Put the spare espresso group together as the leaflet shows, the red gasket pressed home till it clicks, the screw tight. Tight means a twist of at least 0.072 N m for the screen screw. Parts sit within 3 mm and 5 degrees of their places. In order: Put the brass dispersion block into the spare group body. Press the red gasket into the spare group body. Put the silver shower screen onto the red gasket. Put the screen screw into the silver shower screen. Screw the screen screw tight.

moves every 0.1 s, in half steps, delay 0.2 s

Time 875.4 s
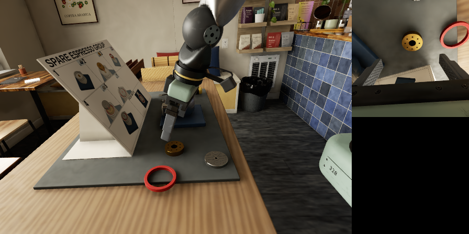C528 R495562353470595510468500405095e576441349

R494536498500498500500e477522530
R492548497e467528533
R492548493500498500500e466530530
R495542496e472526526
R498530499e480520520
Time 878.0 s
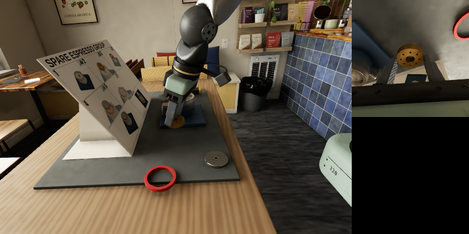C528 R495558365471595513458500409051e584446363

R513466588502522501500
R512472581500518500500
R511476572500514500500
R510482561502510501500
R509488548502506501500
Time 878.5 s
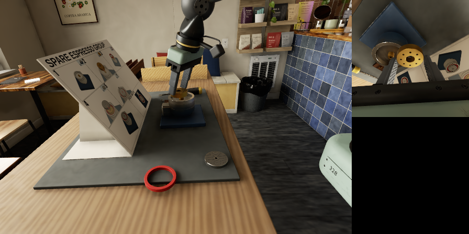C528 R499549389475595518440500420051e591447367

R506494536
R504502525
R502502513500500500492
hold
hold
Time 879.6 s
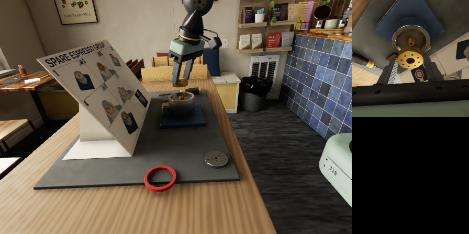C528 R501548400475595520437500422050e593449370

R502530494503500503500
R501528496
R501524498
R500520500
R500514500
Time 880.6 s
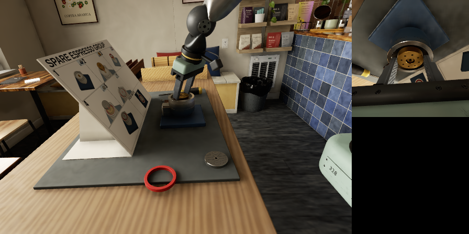C528 R501559398473594522437500422050e589450372

R500500500500500500505
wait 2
R500496500
R501482498
R499468491
R493466461502498501500
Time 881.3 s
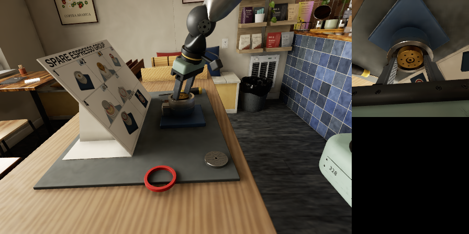C528 R501559398473594522437500422051e589450372

R489488428501494498500
R482508413499488497500e476484466
R484514407499484497500
R483518405499478497500
R483520405499474497500
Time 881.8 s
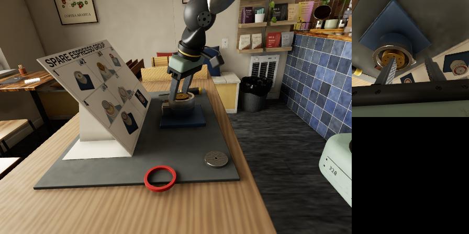C528 R498556380472594520444501417055e585446363

R483518405499474497500
R481518404498472499500
R482520407498470499500
R482518407498470499500
R482518407498472499500
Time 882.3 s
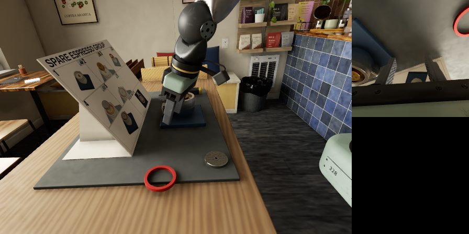C528 R493561356470595512465501406055e577447361

R484518407498476499500e457508483
R483518409500480500500
R485516416499484502500
R488512432499490502500
R490510445
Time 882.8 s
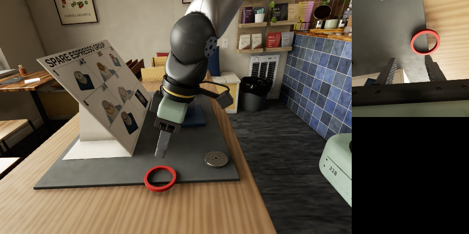C528 R488566330468595504488501401055e565449356

R491508459500498500500
R494506475
R498502487
hold
hold
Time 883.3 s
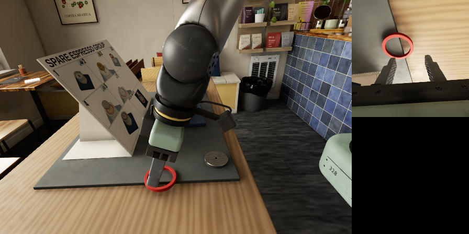C528 R486568318468595503492500400055e559450352

hold
R497514501498500499467e487514512
R494530500e476528525
R493540502e470538532
R496538499e470538530
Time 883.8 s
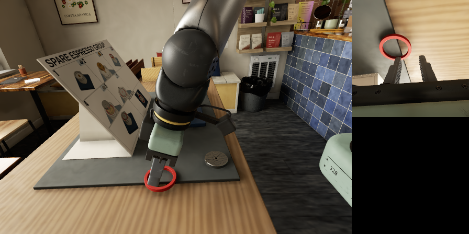C528 R485572318468595502492500400022e557453355

R498530499e479530524
R500520500e487522519
Re494510511
hold
hold
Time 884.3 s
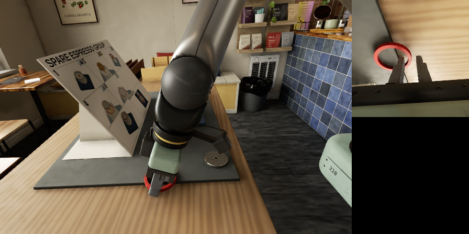C528 R485579318468595502492500400022e551461361

hold
R500500500500500500497
hold
R500500500500500500497
hold
R500500500500500500497
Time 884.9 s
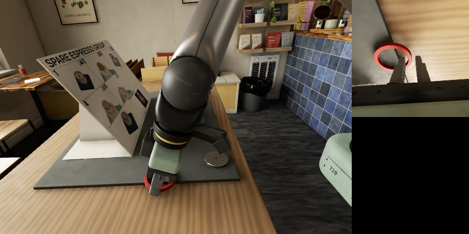C528 R485579318468595502492500400016e551461361

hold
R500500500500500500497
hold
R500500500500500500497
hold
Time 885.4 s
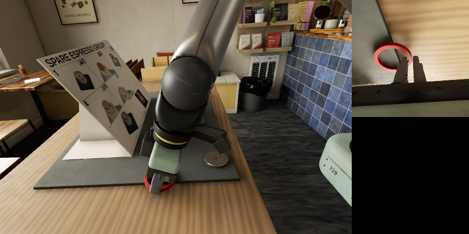C528 R485579318468595502492500400009e551461361

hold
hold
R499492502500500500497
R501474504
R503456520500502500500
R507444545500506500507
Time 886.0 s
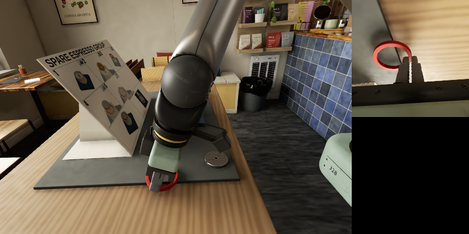C528 R485576318468595502492500400005e553459361

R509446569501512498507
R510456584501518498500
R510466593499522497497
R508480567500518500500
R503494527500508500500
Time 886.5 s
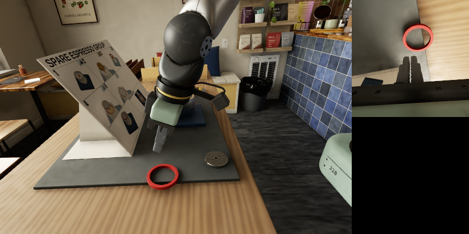C528 R487563337470595506478500402000e570453367

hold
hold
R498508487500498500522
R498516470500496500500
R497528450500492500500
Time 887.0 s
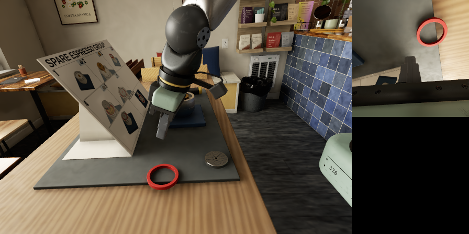C528 R488563340470595507475499403003e571453367

R494538432502486501500
R494542432501482503500
R495540441499484502500
R496536456500490500500
R497532467500494500500
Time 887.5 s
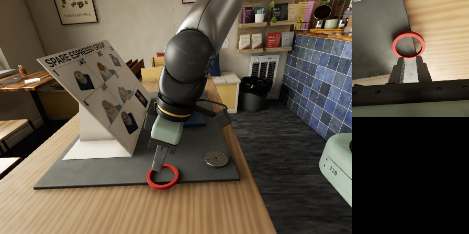C528 R487573324468595504488500401022e558457363

R500524481
R500518494
hold
R500502500
hold
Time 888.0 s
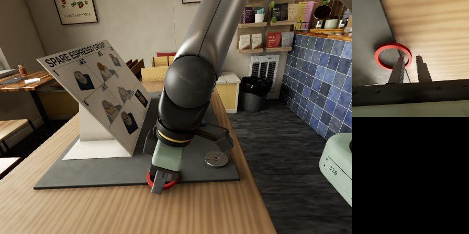C528 R486579319468595503490500400022e552460362

hold
R500500500500498500497
hold
R500500500500500500497
hold
R500500500500500500497
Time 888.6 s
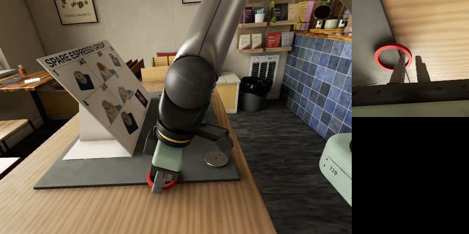C528 R486579319468595503491500400016e552460362

hold
R500500500500500500497
hold
R500500500500500500497
hold
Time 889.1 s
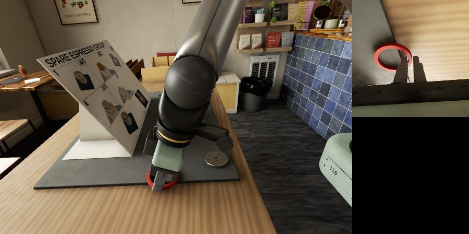C528 R486579319468595503491500400010e552460362

R500500500500500500497
hold
R499496502
R501482504500500500507
R501466509500502500500
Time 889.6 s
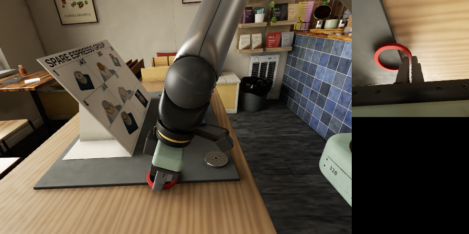C528 R486579319468595503491500400004e553460362

R504452531500506500500
R505444557500510500500
R509450577501514498500
R511460589501520498500e560480515
R511470593499524497500e555482513
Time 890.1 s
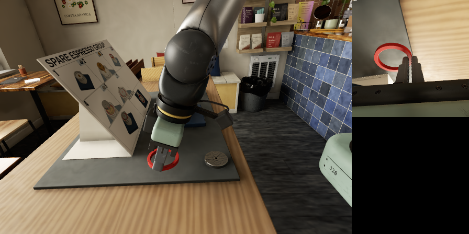C528 R487567328468595505485500401005e566454365

R513474596500528500500e546488514
R510476597500530500500e542492513
R510476597501530498500
R510476597502530501500
R512478598502530501500
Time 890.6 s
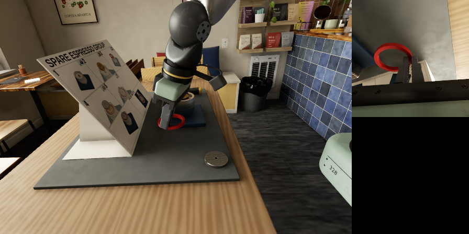C528 R490559355472595512461499408005e579451369

R511480593502526501500
R510484591502522501500
R509488582500516500500
R507494568500510500500
R508504556502506501500
